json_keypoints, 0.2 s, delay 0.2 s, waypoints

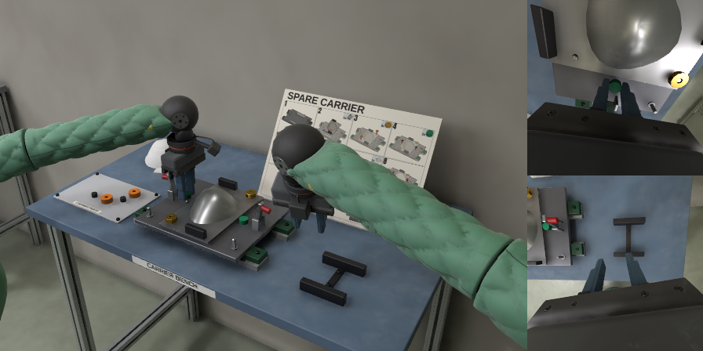R 732 -63 175, 38 10 -92, 25 -97 0, 37. L 811 336 74, 0 0 -100, -100 -5 0, 21. Base. Camera 12 -466 726, 72 51 -48, 57 -82 -1
{"right": {"points": [686.0, -74.7, 285.0, 725.1, -35.3, 175.0, 739.1, -90.3, 174.8]}, "left": {"points": [811.2, 335.6, 194.2, 790.5, 334.4, 74.2, 831.4, 336.6, 74.2]}, "base": [0.0, 0.0, 0.000]}

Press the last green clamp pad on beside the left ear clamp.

{"right": {"points": [686.1, -75.1, 284.9, 725.3, -35.6, 174.8, 739.3, -90.6, 174.7]}, "left": {"points": [811.3, 335.6, 191.2, 794.8, 335.2, 71.1, 828.5, 336.9, 71.2]}, "base": [-0.3, 0.0, 0.000]}
